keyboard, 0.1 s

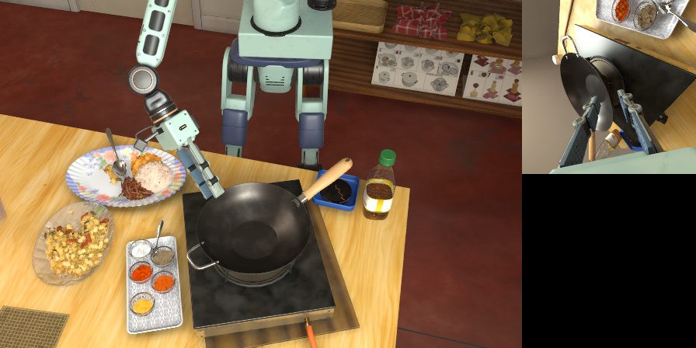R -119 928 819, 50 72 -48, -50 69 53, 40. Camera 1113, 0 73 68, 100 0 0

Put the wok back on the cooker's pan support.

> a6 r20 w5 z19
